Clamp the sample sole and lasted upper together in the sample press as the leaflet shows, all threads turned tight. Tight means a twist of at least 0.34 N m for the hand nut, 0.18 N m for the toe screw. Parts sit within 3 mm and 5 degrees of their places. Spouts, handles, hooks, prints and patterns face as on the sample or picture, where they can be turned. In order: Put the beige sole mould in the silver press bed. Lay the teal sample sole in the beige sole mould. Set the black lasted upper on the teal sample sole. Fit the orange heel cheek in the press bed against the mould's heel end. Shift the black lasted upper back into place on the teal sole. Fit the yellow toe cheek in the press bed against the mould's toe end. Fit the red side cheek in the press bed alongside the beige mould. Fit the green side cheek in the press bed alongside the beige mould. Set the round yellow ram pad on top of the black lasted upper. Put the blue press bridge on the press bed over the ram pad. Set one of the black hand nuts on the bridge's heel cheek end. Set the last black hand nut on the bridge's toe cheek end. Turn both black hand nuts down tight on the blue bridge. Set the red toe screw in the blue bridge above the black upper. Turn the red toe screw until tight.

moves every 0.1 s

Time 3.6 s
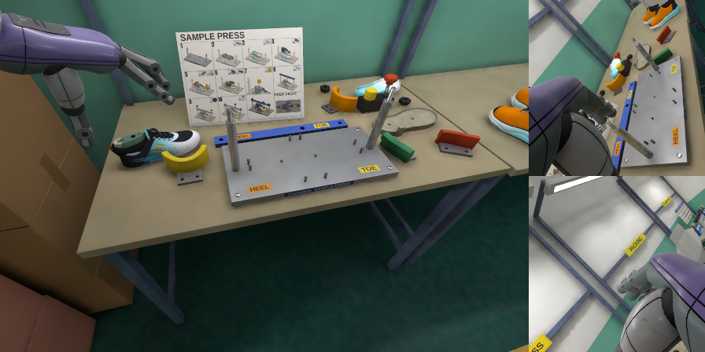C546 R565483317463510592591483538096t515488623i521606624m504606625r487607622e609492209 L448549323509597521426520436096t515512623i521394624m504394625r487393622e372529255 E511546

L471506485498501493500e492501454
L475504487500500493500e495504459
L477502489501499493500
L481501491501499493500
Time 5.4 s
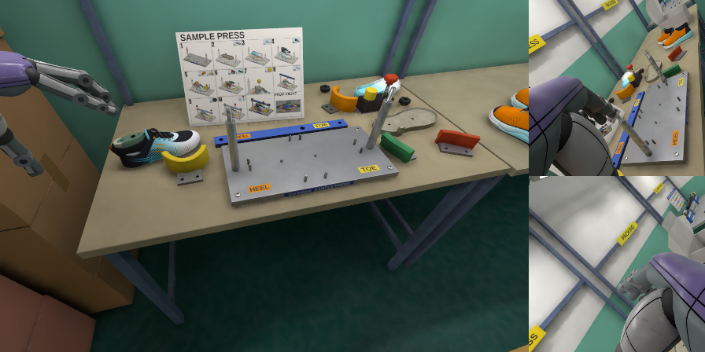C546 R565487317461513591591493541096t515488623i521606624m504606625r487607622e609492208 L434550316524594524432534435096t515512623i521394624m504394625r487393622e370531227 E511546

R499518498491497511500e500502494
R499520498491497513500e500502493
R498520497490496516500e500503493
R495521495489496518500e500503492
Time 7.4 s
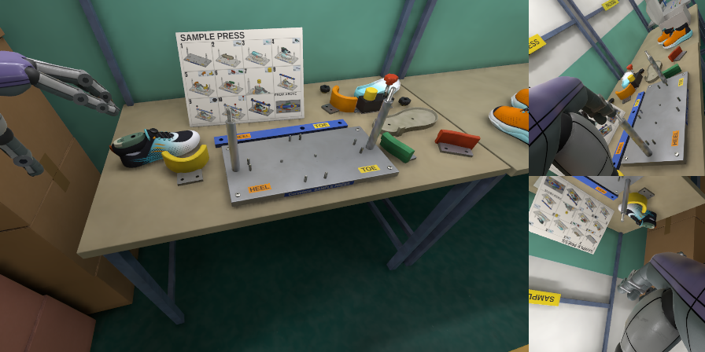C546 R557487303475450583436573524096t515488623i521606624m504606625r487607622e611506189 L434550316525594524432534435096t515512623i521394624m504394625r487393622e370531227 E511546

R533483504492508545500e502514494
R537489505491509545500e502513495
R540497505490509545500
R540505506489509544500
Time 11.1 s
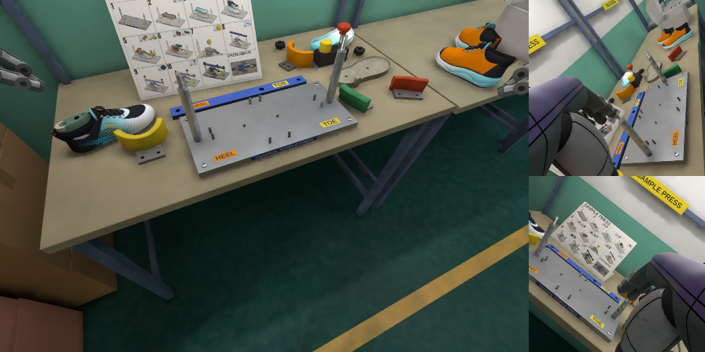C554 R575549304480594528447466577096t515488623i521606624m504606625r487607622e619528204 L419549305520594528445534424096t515512623i521394624m504394625r487393622e373529206 E501554

hold
hold
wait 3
B500499501
B501497503
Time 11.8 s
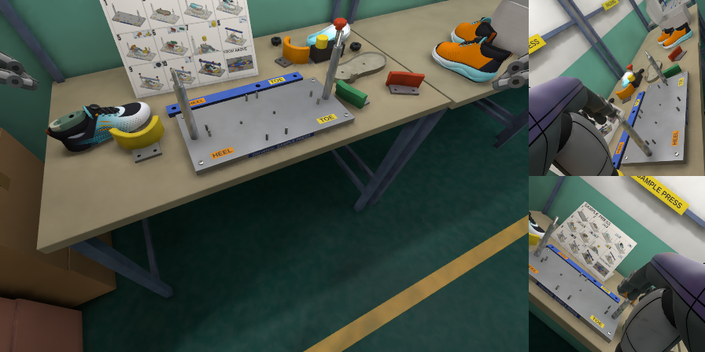C554 R574548304480594528446466577096t515488623i521606624m504606625r487607622e619528205 L419549304519594528446534423096t515512623i521394624m504394625r487393622e374529205 E500554

B502494504
B503491506
B504489508
B505487510
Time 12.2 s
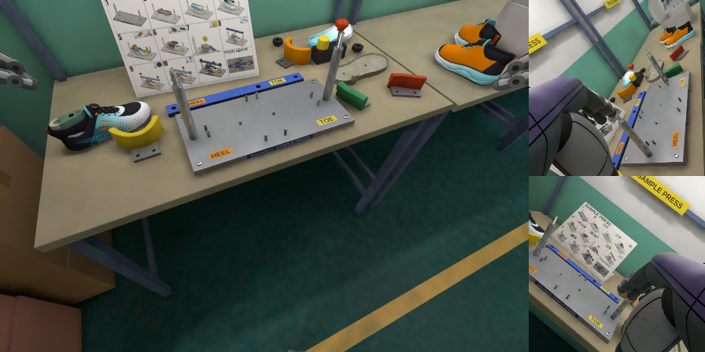C554 R574548304480594528446466577096t515488623i521606624m504606625r487607622e618528204 L419548304519594528446534423096t515512623i521394624m504394625r487393622e373529205 E500554

B506485511
B507482513
B508480515
B508478517
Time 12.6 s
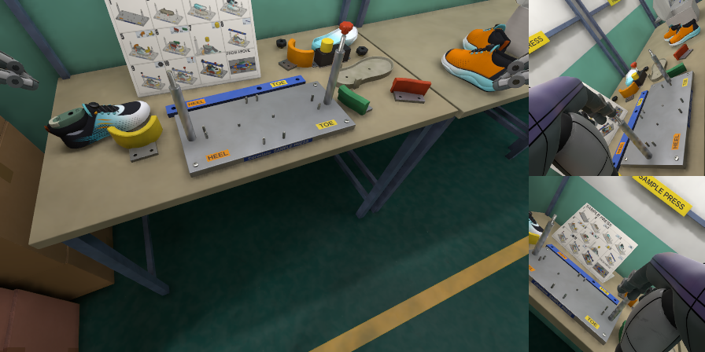C554 R574548304480594528446466577096t515488623i521606624m504606625r487607622e618528204 L419548304519594528446534423096t515512623i521394624m504394625r487393622e372529205 E500554

B509476518
B510474519
B511472521
B511471522
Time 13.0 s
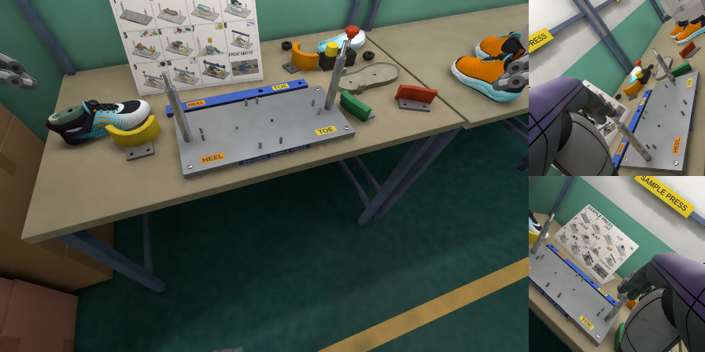C554 R574548304480594528446466577096t515488623i521606624m504606625r487607622e618528203 L419548304520594528446534423096t515512623i521394624m504394625r487393622e372529205 E500554

B512469524
B512468524
B513466526
B514464526
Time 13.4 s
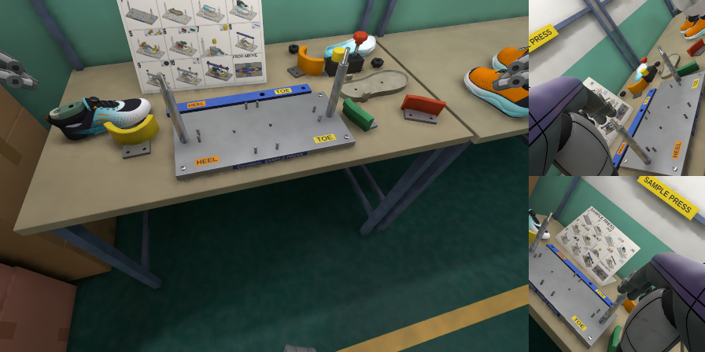C554 R574548304480594528446466577096t515488623i521606624m504606625r487607622e617528203 L419548304519594528446534423096t515512623i521394624m504394625r487393622e372529205 E500554

B515463527
B515461529
B515461529
B516460530
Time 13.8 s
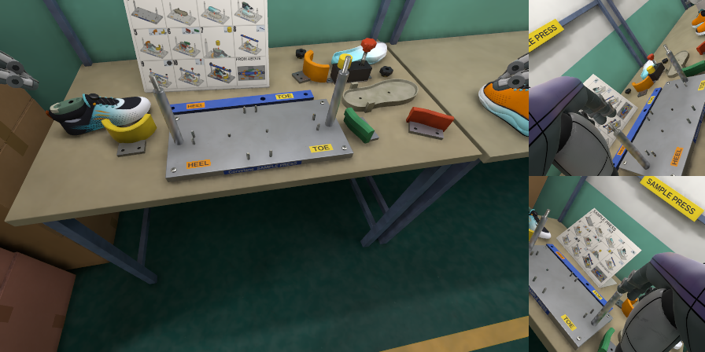C554 R574548304480594528446466577096t515488623i521606624m504606625r487607622e617528203 L419548304520594528446534423096t515512623i521394624m504394625r487393622e372529205 E500554

B516460530
L500500501 B516459531
B516458532
B517458532
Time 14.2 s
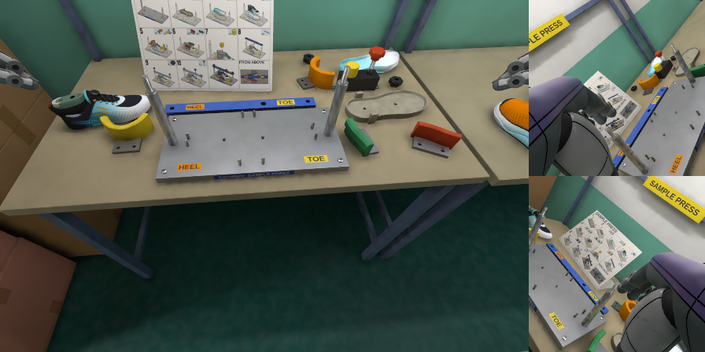C554 R574548304480594528446466577096t515488623i521606624m504606625r487607622e617528203 L419548304519594528446534423096t515512623i521394624m504394625r487393622e371529205 E500554

B517457533
B517457533
B517457532
B517457532
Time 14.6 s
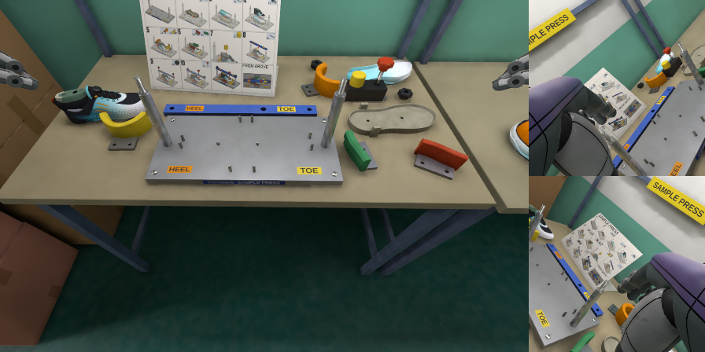C554 R574548304480594528446466577096t515488623i521606624m504606625r487607622e617528203 L419548304519594528446534423096t515512623i521394624m504394625r487393622e371529205 E500554

B517457532
B517458532
B516459530
B516459531
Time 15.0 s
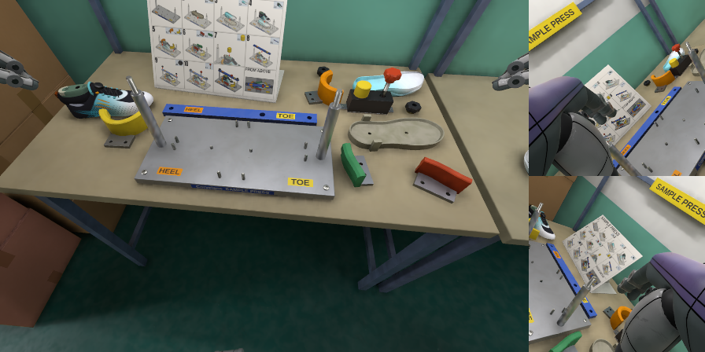C554 R574548304480594528446466577096t515488623i521606624m504606625r487607622e617528203 L419548304519594528446534423096t515512623i521394624m504394625r487393622e371529205 E500554

B515460530
B515461530
B515462528
B515463528
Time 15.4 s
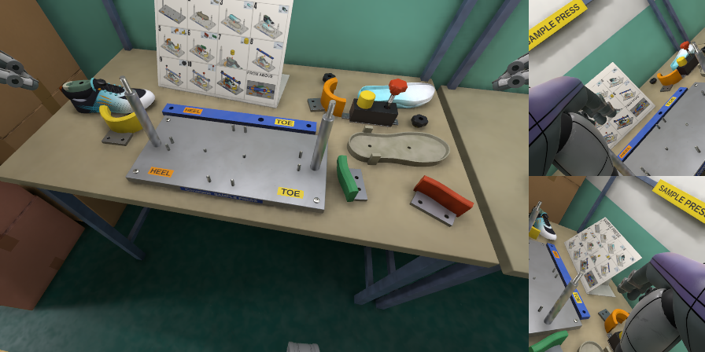C554 R574548304480594528446466577096t515488623i521606624m504606625r487607622e617528203 L419548304519594528446534423096t515512623i521394624m504394625r487393622e372529205 E500554

B514465526
B513466526
B512468524
B512469524
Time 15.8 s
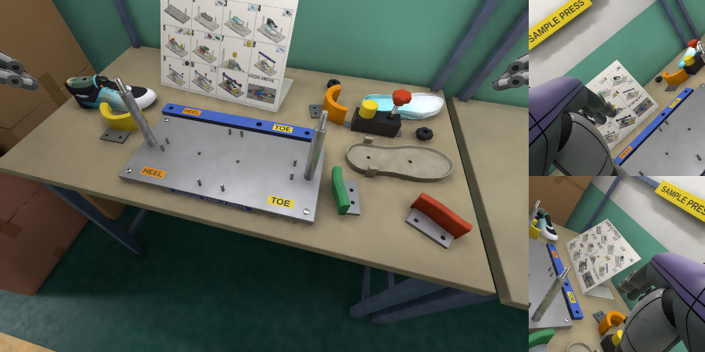C554 R574548304480594528446466577096t515488623i521606624m504606625r487607622e618528203 L419548304519594528446534423096t515512623i521394624m504394625r487393622e372529205 E500554

B512470522
B511472521
B510474519
B509476518
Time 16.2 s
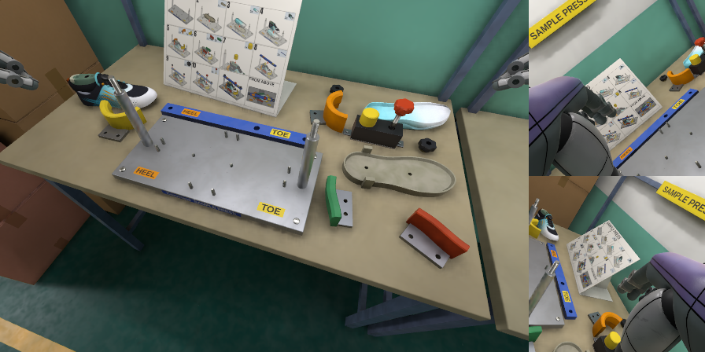C554 R574548304480594528446466577096t515488623i521606624m504606625r487607622e618528204 L419548304519594528446534423096t515512623i521394624m504394625r487393622e372529205 E500554

B508478516
B507481515
B506483513
B506485511
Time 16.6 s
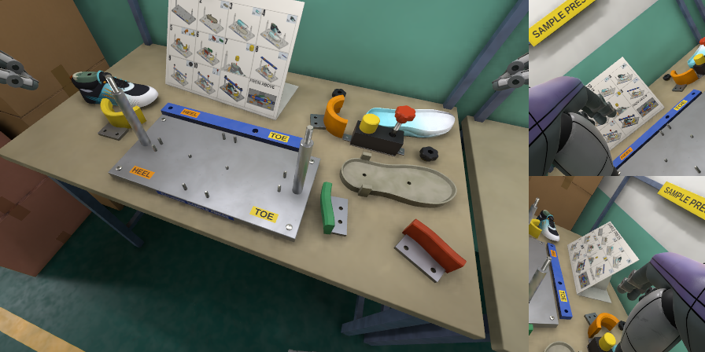C554 R574548304480594528446466577096t515488623i521606624m504606625r487607622e618528204 L419548304519594528446534423096t515512623i521394624m504394625r487393622e373529205 E500554

B505487509
B504490508
B503492506
B502495504
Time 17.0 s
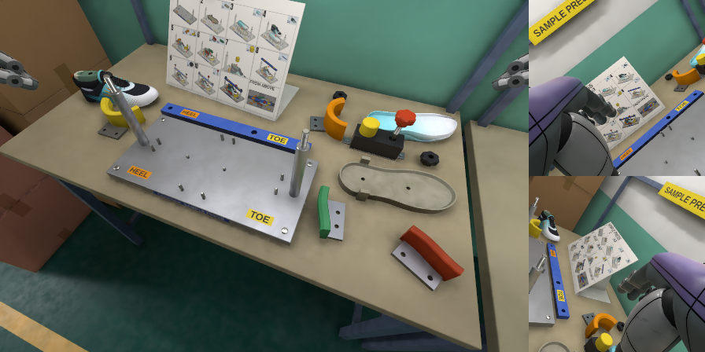C554 R574548304480594528446466577096t515488623i521606624m504606625r487607622e619528205 L419548304519594528446534423096t515512623i521394624m504394625r487393622e373529205 E500554

B501497502
hold
hold
hold
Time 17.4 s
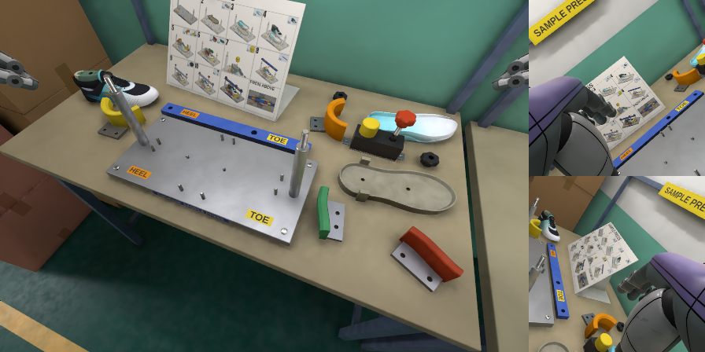C554 R574548304480594528446466577096t515488623i521606624m504606625r487607622e619528205 L419548304519594528446534423096t515512623i521394624m504394625r487393622e374529205 E500554

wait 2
Rt500499500i500501500
Rt500494498i500507497m500504498r500502499
Rt500486493i500514492m500512493r500508496
Rt500481487i500521486m500517488r500514491
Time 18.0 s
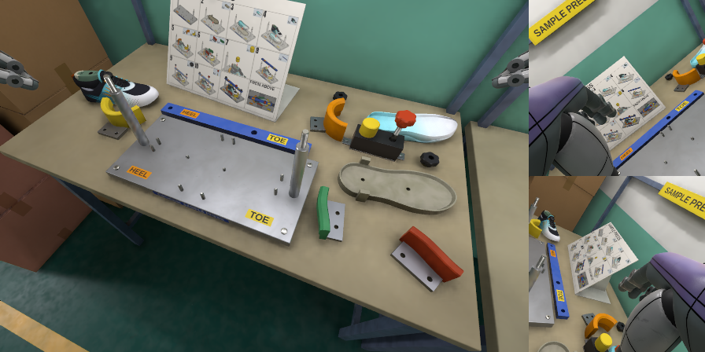C554 R574548304480594528446466577096t515482621i521611622m504611623r487610620e619528205 L419548304519594528446534423096t515512623i521394624m504394625r487393622e374529205 E500554

Rt500482486i500519485m500516488r500515489
Rt499490491m500512491r500515488
Rt500496496m500508494r500511491
Rt500498498
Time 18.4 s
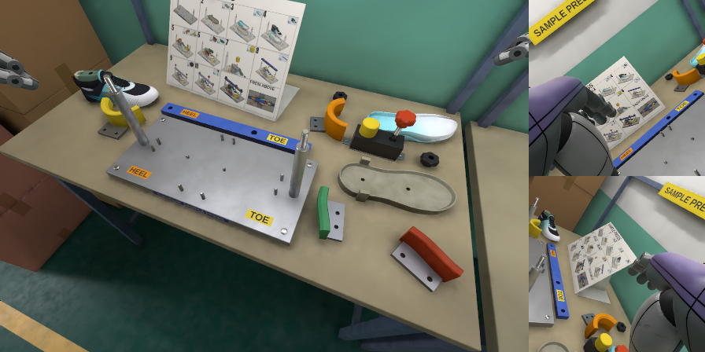C554 R574548304480594528446466577096t515465608i521629608m504629610r487628606e619528205 L419548304519594528446534423096t515512623i521394624m504394625r487393622e374529205 E500554

hold
R500502501500501500500t500506505i500494505m500493505r500494505
R500507503499503500500t500512509i500488509m500487510r500488510
R499515507497507499500i500488510m500488510r500488510
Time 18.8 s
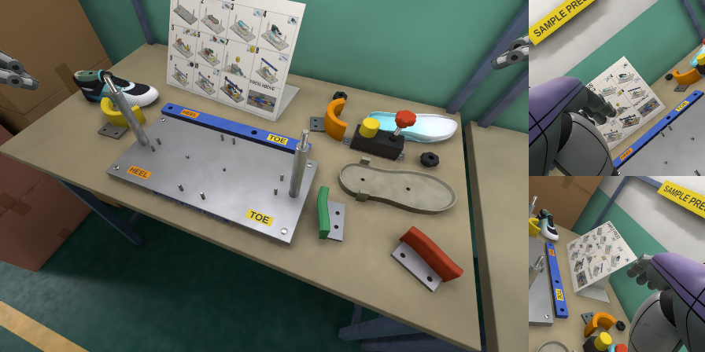C554 R574550305481594528448466578096t515469612i521624612m504624614r487625610e619528205 L419548304519594528446534423096t515512623i521394624m504394625r487393622e374529205 E500554

R499525512496511498500t500508506i500495504m500495504r500495504
R498532516495514498500t500505503i500495503m500496502r500496503
R499537518494516498500t500502502i500495502m500497501
R498539519493518499500t500493495i500498501m500498501r500498501
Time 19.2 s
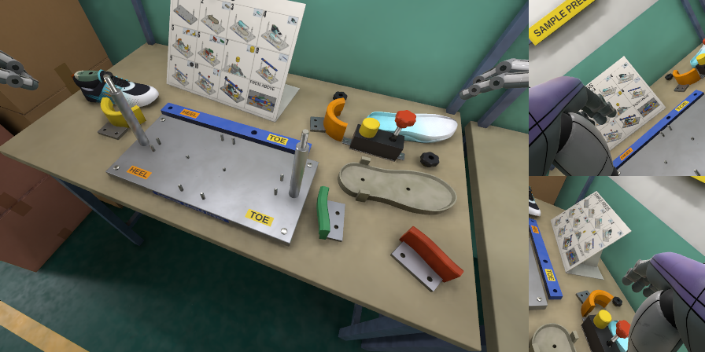C554 R574562310488596523462474589096t515478618i521615618m504616619r487617616e621525210 L419548304519594528446534423096t515512623i521394624m504394625r487393622e374529205 E500554

R498539520493519499500t500498498m500499501
R498539521494518499500t500503501i500502499m500501500
R499539520494518500500t500513506i500493503m500496501
R499540520494518500500t500497498i500500501m500500501
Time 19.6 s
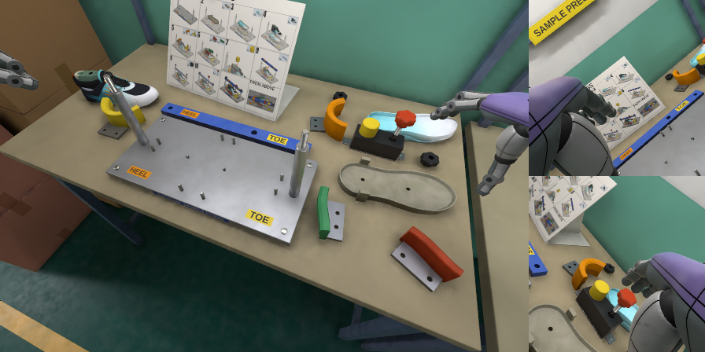C554 R573578318493598516485483597096t515480618i521614619m504615620r487617616e623527225 L419548304519594528446534423096t515512623i521394624m504394625r487393622e374529205 E500554

R500540520493518500500t500498499i500501500
R500540521493518501500t500504501i500499500m500499500
R500539520493518502500t500521507i500490503m500493501
R500540518493517502500t500499500i500501500m500501500
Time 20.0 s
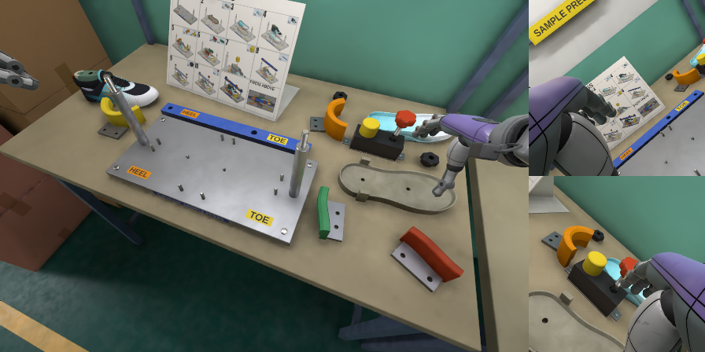C554 R573594326494600508511493599096t515486620i521610620m504613621r487617616e622534241 L419548304519594528446534423096t515512623i521394624m504394625r487393622e374529205 E500554

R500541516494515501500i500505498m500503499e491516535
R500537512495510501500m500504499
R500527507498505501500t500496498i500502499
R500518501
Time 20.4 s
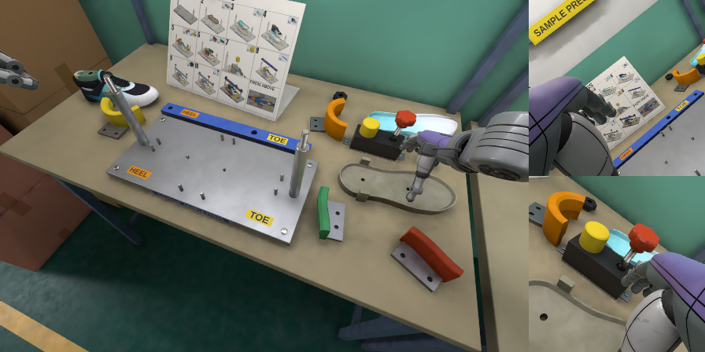C554 R573609331493600501526501597096t515479618i521615619m504615620r487617616e619539252 L419548304519594528446534423096t515512623i521394624m504394625r487393622e374529205 E500554

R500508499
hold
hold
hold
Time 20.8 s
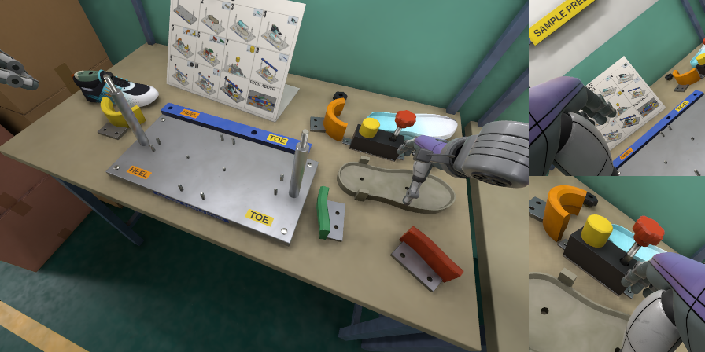C554 R573611331493600502526500597096t515479618i521615619m504616620r487617616e619540252 L419548304519594528446534423096t515512623i521394624m504394625r487393622e374529205 E500554

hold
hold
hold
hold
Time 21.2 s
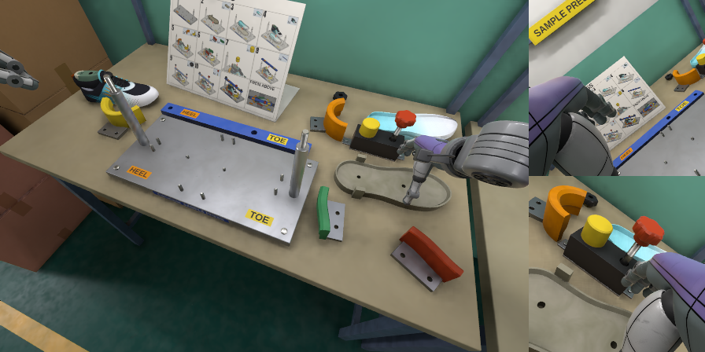C554 R573611331493600502526500597096t515479618i521615619m504616620r487617616e619540252 L419548304519594528446534423096t515512623i521394624m504394625r487393622e374529205 E500554

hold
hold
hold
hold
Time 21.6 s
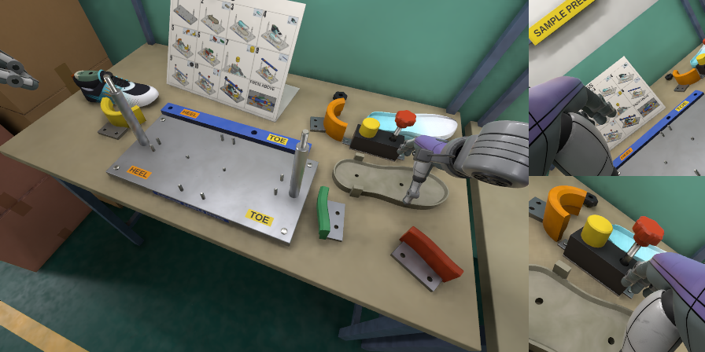C554 R573611331493600502526500597096t515479618i521615619m504616620r487617616e619540252 L419548304519594528446534423096t515512623i521394624m504394625r487393622e374529205 E500554

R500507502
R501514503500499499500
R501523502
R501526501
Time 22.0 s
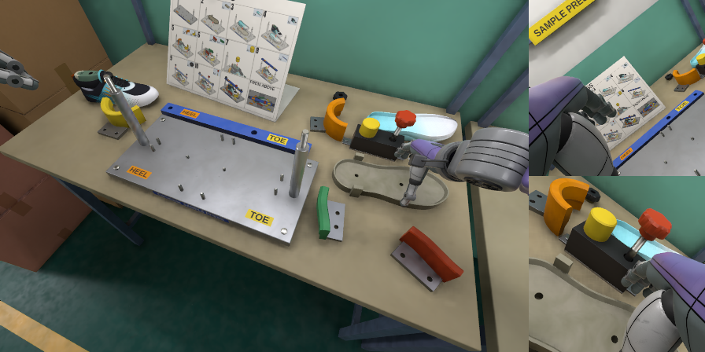C554 R573616332494600502525500597096t515479618i521615619m504616620r487617616e618542253 L419548304519594528446534423096t515512623i521394624m504394625r487393622e374529205 E500554

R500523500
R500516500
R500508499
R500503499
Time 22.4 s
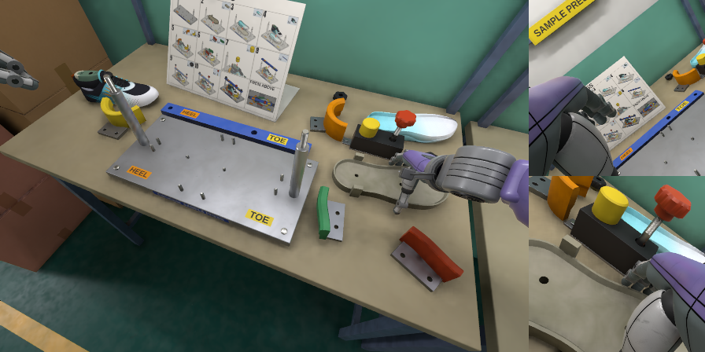C554 R573623332494600502525500597096t515479618i521615619m504616620r487617616e617545255 L419548304519594528446534423096t515512623i521394624m504394625r487393622e374529205 E500554

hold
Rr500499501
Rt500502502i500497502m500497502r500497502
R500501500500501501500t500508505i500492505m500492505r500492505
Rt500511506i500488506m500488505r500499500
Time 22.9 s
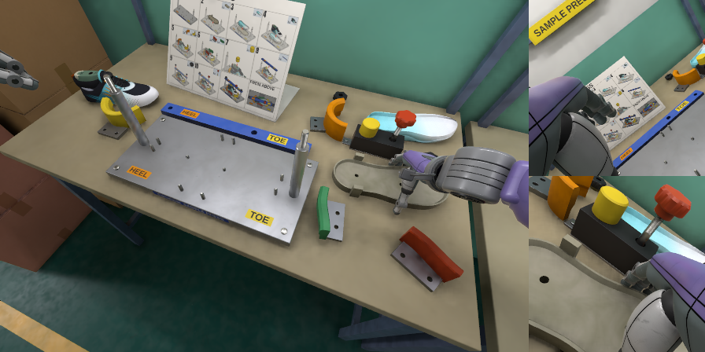C554 R573623332493600502526500597096t515481620i521612621m504614622r487616617e617545255 L419548304519594528446534423096t515512623i521394624m504394625r487393622e374529205 E500554

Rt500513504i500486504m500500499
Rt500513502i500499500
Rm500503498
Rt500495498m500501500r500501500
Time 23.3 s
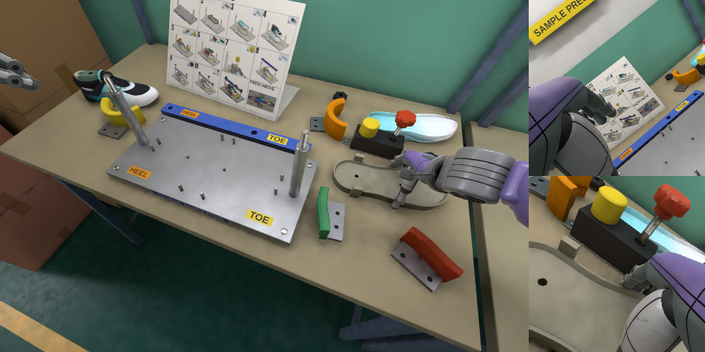C554 R573623332493600502526500597096t515495624i521609622m504613621r487616616e617545255 L419548304519594528446534423096t515512623i521394624m504394625r487393622e374529205 E500554

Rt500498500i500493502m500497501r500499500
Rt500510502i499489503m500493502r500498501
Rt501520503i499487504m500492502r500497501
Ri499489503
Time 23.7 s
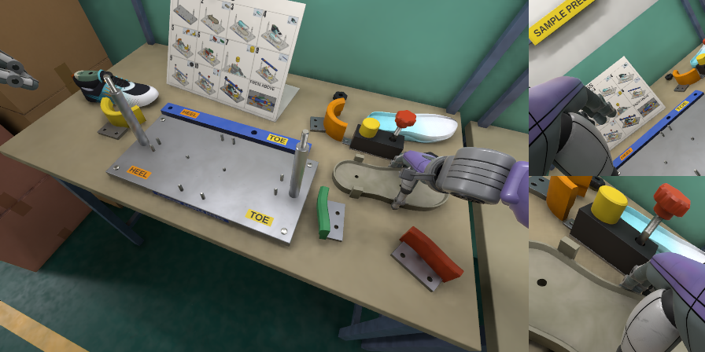C554 R573623331493600502526500597096t515495624i521606623m504609623r487614617e617545255 L419548304519594528446534423096t515512623i521394624m504394625r487393622e374529205 E500554

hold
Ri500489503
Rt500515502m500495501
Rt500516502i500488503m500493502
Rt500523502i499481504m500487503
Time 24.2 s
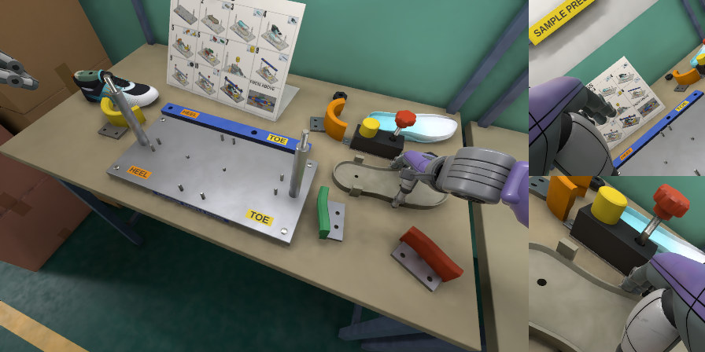C554 R573623332493600502526500597091t515499625i521603624m504607624r487613617e617545255 L419548304519594528446534423096t515512623i521394624m504394625r487393622e374529205 E500554

R500501500
R500497500
R500491500t501524501
R500481500
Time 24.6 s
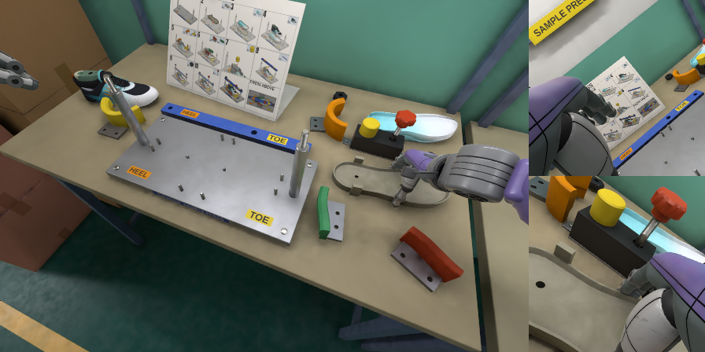C554 R573621331493600502526500597085t515501626i521599626m504603625r487613617e617545254 L419548304519594528446534423096t515512623i521394624m504394625r487393622e373529205 E500554

R500472501
R500471501
R500478500
R500488500
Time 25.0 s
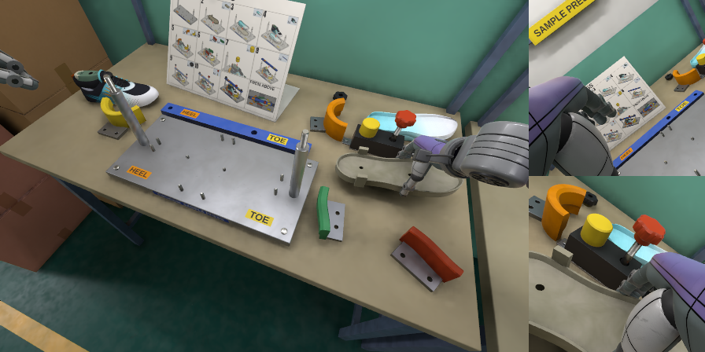C554 R573611331493600502526500597081t515503626i521598626m504601626r487613617e618541252 L419548304519594528446534423096t515512623i521394624m504394625r487393622e374529205 E500554

hold
hold
R500499500
R500500500
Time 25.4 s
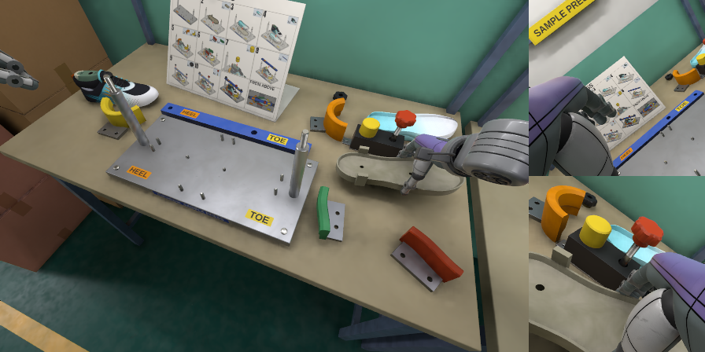C554 R574611331493600502526500597080t515504626i521598626m504601626r487613617e619541252 L419548304519594528446534423096t515512623i521394624m504394625r487393622e374529205 E500554

R500504500t500518500i500487502m501493500
R500510500
R499517499e498503505
R499521500
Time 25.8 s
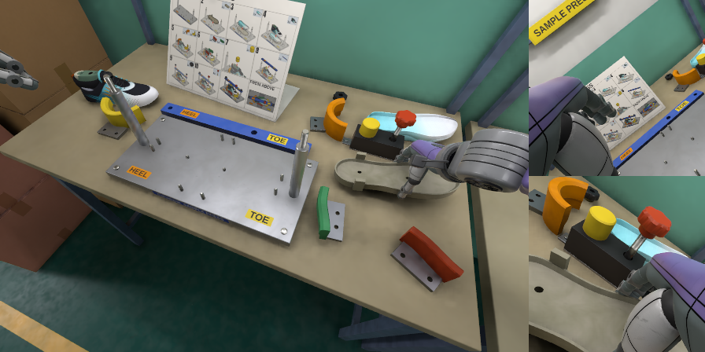C554 R573616331493600502526500597079t514505626i521597627m504600625r487613617e618542253 L419548304519594528446534423096t515512623i521394624m504394625r487393622e374529205 E500554

R499519500
R500515500
R500510499
R500508500
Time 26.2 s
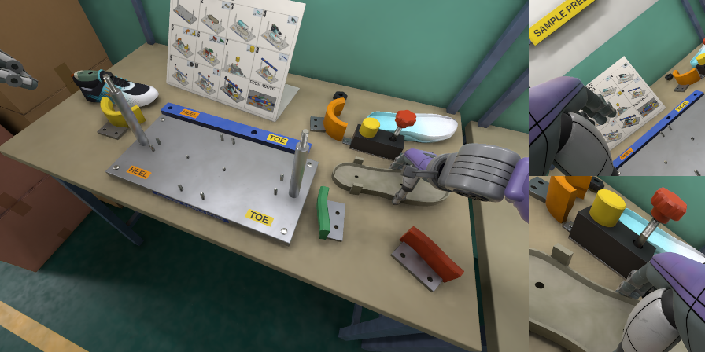C554 R573622331493600502526500597078t514505626i521597627m504600625r487613617e617544254 L419548304519594528446534423096t515512623i521394624m504394625r487393622e374529205 E500554

R500504500
hold
R500501499
hold
Rt501514500i499491501m500495500
R500502500t500505500i500497500m500498500
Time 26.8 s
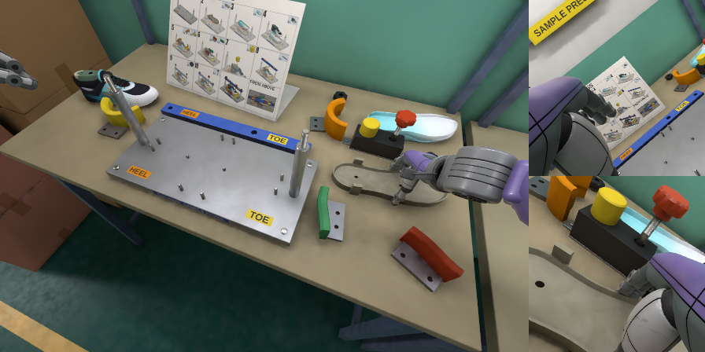C554 R573623331493600502526500597078t514505626i521597626m504600625r487613617e617544255 L419548304519594528446534423096t515512623i521394624m504394625r487393622e374529205 E500554

Rt500499500i500501500m500501500r500501500
R500501500t500499500m500502500r500502499
Rt500499500i500501500m500502500r500503498
Rt500499501i500501500m500502500r500503498
Rt500494500i500505499m500505500r500506496
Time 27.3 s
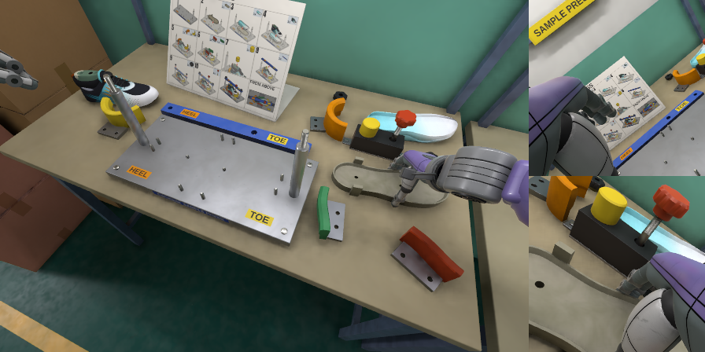C554 R573623331493600502526500597086t514501626i522600626m504603625r487616615e617544255 L419548304519594528446534423096t515512623i521394624m504394625r487393622e374529205 E500554

Rt501483495i500513494m500512496r500509493
Rt501476490i499517491m500516493r500509493
Rt501484493i500511494m500511494r500509493
Ri500504498m500503498r500504497
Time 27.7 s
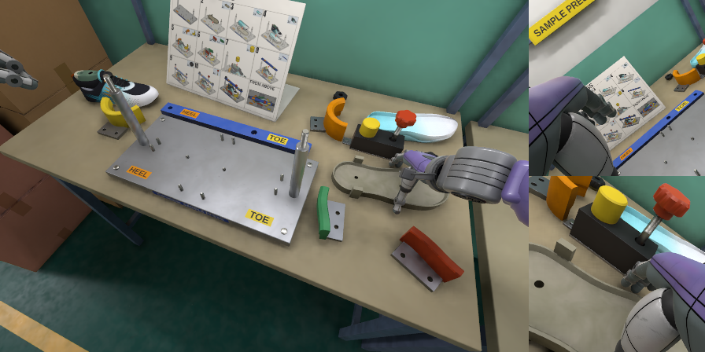C554 R573623331493600502526500597096t515479618i521616618m504618619r487627608e617544255 L419548304519594528446534423096t515512623i521394624m504394625r487393622e374529205 E500554

Rm500498500r500501500
Rr500497503
Rt500500499m500499501r500496504
Rr500495504
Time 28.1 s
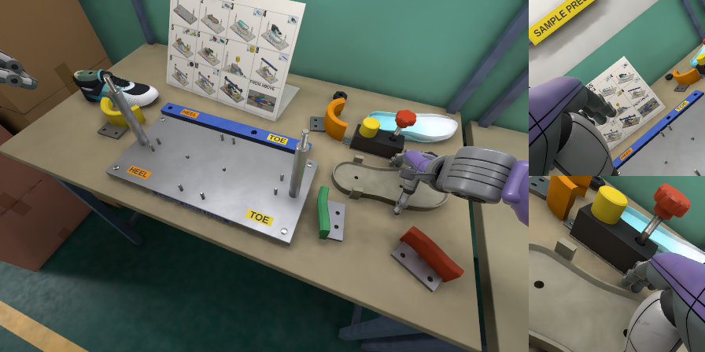C554 R573623331493600502526500597096t515478618i521615619m504616619r487626609e617544255 L419548304519594528446534423096t515512623i521394624m504394625r487393622e374529205 E500554

Rr500496503
Rr500496503
Rr500496503
Rr500495503
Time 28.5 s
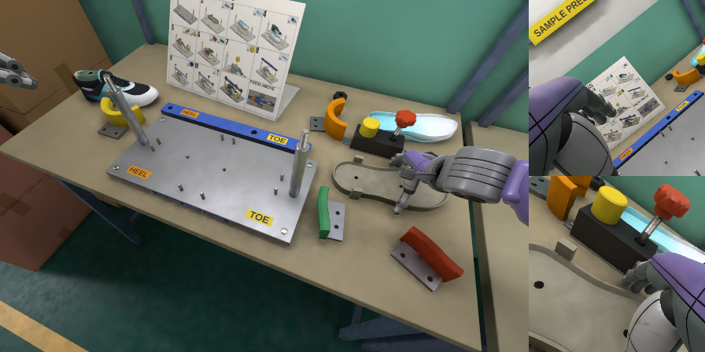C554 R573623331493600502526500597096t515479618i521615619m504616620r487621613e617544255 L419548304519594528446534423096t515512623i521394624m504394625r487393622e374529205 E500554

Rr500496503
R500499500r500497502
R500495500
R500488500
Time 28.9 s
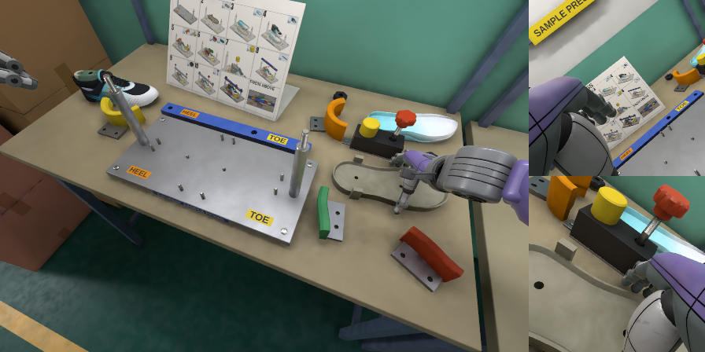C554 R573622331493600502526500597096t515479618i521615619m504616620r487616616e617544255 L419548304519594528446534423096t515512623i521394624m504394625r487393622e374529205 E500554

R500479500
R500473500
R500475500
R500482500
